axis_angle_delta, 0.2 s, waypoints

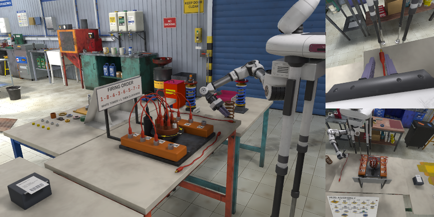R 576 -68 53, -77 -13 -62, -17 99 0, 28. Base. Camera -292 1429 662, 67 -68 -31, -72 -69 -4

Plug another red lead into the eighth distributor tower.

position: -1.4 0.2 -1.2; rotation: 0.00 0.00 -1.00 1.0
base: 0.0 0.0 0.0
